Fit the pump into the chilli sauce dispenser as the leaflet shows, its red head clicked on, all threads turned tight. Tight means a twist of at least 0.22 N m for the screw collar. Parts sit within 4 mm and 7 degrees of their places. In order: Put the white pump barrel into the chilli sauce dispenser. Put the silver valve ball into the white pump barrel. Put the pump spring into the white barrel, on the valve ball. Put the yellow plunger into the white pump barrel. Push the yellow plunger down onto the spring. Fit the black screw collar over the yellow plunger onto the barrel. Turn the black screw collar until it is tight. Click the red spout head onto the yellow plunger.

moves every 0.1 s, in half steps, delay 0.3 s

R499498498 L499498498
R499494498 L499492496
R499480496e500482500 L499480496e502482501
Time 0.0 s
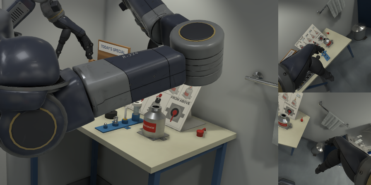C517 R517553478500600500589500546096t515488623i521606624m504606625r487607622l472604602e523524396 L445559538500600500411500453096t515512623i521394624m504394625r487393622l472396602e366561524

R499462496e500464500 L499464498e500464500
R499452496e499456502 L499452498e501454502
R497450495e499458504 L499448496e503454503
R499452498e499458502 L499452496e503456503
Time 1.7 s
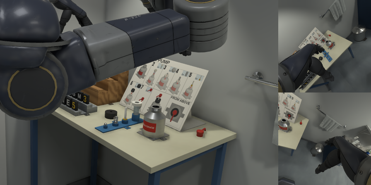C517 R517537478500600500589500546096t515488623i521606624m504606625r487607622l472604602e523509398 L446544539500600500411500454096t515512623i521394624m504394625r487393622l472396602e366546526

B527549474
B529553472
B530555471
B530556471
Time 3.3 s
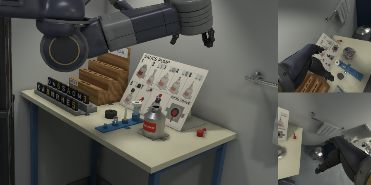C517 R542538531500600500598500522096t515488623i521606624m504606625r487607622l472604602e527509449 L489544608500600499402500478096t515512623i521394624m504394625r487393622l472396602e408546614

hold
hold
hold
hold
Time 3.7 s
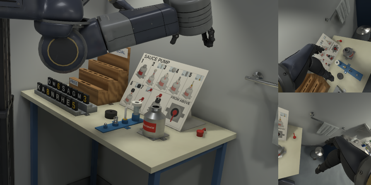C517 R541537530500600500598500522096t515488623i521606624m504606625r487607622l472604602e526509449 L488544606500600500402500478096t515512623i521394624m504394625r487393622l472396602e408546614

hold
hold
Lm500503500
Li498500500m500520498r500513502l500503502
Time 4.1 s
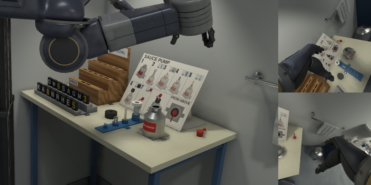C517 R542538530500600500598500522096t515488623i521606624m504606625r487607622l472604602e526509450 L488544607500600500402500478096t515512623i521394624m504394625r487393622l472396602e408546614

Li496500500m500547483r500540494l502524507
Li495500500m502556459r502562468l506556494
Lm502541454r503553450l507562465
Li498500500m502517466r502526453l505540454
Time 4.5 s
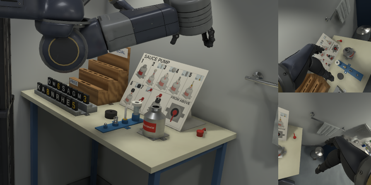C517 R542537530500600500598500522096t515488623i521606624m504606625r487607622l472604602e526509450 L488544607500600500402500478096t515512623i521394624m504399625r488395622l472396602e408546614

Lr501505473l502511463
Lm500501495l500500487
L499500498t500499500i499502500r500500496l500499494
L504514501500508500500t500490501i499510501
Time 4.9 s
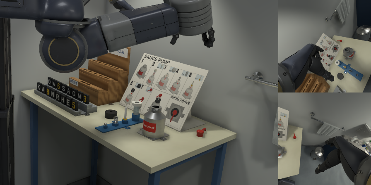C517 R542537530500600500598500522096t515488623i521606624m504606625r487607622l472604602e526509450 L488544607500600500402500478071t515512623i516396624m506456579r490460577l479462576e408546614

L511532507500518500500t500488501i500511501
L517556513500532500500t500485501i500515501
L522576518500548500500t500495501i500504501
L524582519501556498500t500483501i501517501m500500498r500500499l501500499e516558486
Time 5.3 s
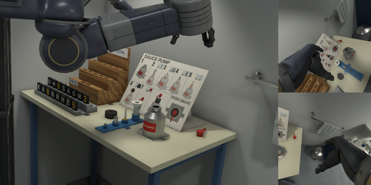C517 R542537530500600500598500522096t515488623i521606624m504606625r487607622l472604602e526509450 L489545607500600500402500481067t515510624i515399625m506457574r490460566l478461560e408547614

L523580516501558498500t500495500i500503500m500499500r500500501l501500500
L521574516502560499500t501485499i501514499m500500499r500500499l500500499
L519572513502562501500t500503499i500496499m500500501r500499500l500499500
L517570513502560501500l500500501
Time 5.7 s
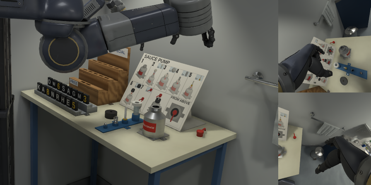C517 R542538530500600500598500522096t515488623i521606624m504606625r487607622l472604602e526509450 L494561612500600499401500514047t515496625i515411626m506457574r490460566l479461559e411560611

L515568512501560498500i499493500r500500501l500500501
L514570510501560498500e540502506
L514572510502560499500e544496507
L513574512502560499500e547488510
